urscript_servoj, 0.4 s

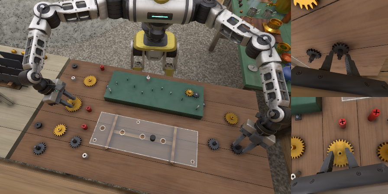R joints 102 69 -121 74 -54 73 -96, 447 -416 873, 0 42 -91, 100 0 -1, 34. L joints 91 43 -111 45 -55 58 -48, 629 376 874, 32 -27 -91, 64 77 0, 34. Torso joints 378. Base. Camera 809 -50 1559, -51 0 -86, -4 100 2
servoj([1.7828, 1.2044, -2.1166, 1.2882, -0.9390, 1.2785, -1.6676]) # right
rq_move(177) # right
servoj([1.5875, 0.7501, -1.9457, 0.7783, -0.9663, 1.0110, -0.8336]) # left
rq_move(176) # left
set_torso([0.378])
set_base([0.000, 0.000, 0.0000])

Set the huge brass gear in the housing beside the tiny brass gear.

servoj([1.7617, 1.2052, -2.1161, 1.2919, -0.9402, 1.2504, -1.6776]) # right
rq_move(255) # right
servoj([1.5667, 0.7453, -1.9405, 0.7677, -0.9627, 0.9977, -0.8445]) # left
rq_move(255) # left
